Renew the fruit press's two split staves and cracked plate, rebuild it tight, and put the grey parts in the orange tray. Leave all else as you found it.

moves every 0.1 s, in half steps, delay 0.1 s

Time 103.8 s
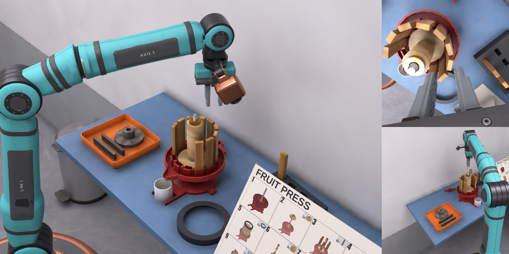C536 R524718577500600501598500520025

R645542473499444498500
R641554475499454497500
R634568475501468498500
R625582478501482498500
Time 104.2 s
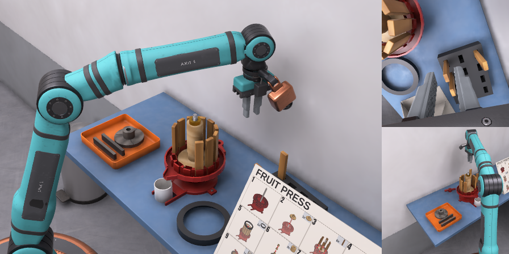C536 R551726572500600500586500552025

R606598482
R584606486
R549596492
R522576496
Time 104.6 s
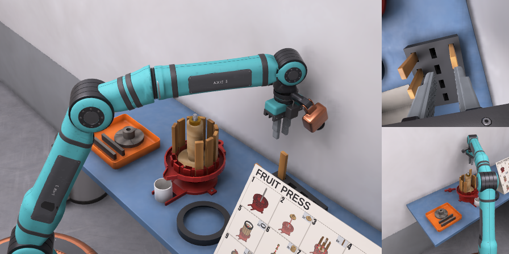C536 R570744568500600500583500556025

R503540499
R499516502
hold
hold
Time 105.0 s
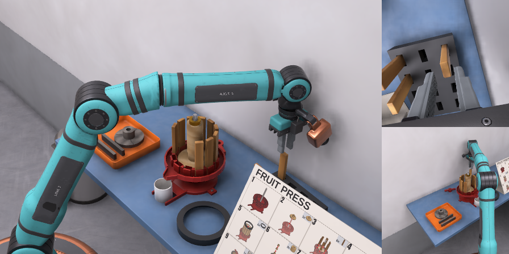C536 R572752568500600500583500556025

R497498501
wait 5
R498520503
R498540503499498502500
R498550503
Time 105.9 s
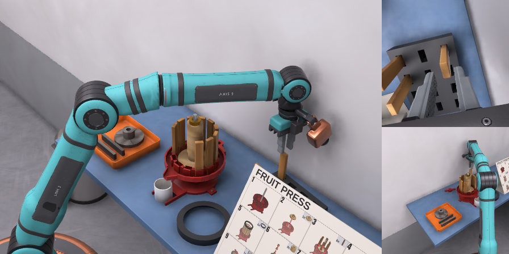C536 R572755568500600500583500556025

R496540502
R496522502
hold
hold
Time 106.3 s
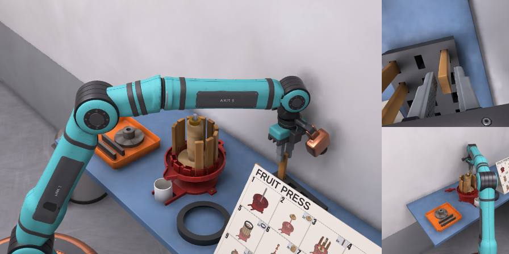C536 R572762569499600500582501557025

R497498501500500500475
hold
hold
hold
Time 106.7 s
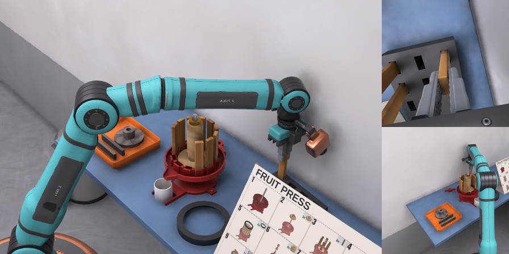C536 R572762568499600500582501557011

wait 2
R499470502
R497438501
R493402500
R484382499
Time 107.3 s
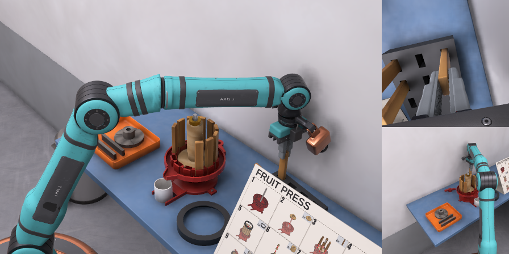C536 R572755568499600500582501557011

R461368497
R435366496500498500500
R409370496500496500500
R392380494
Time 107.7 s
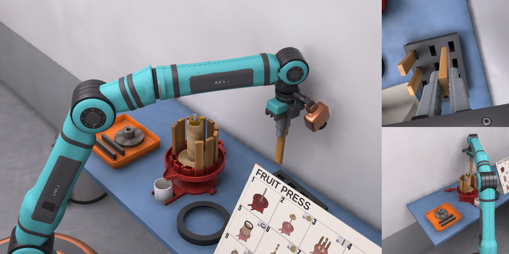C536 R564732568500600500582500557011

R381394495500496500500
R373404493500496500500
R364414494500494500500
R359424494500494500500
